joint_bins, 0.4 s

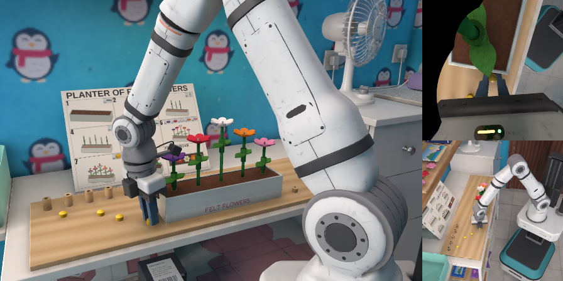R joints 39 28 120 -14 35 113, 389 -304 29, -10 -9 -99, -64 77 -1, 17. Torso joints 395. Base. Camera 269 420 454, -2 -95 -31, -100 2 1

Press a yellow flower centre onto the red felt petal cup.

128 124 128 130 132 126 1 128 128 128 128
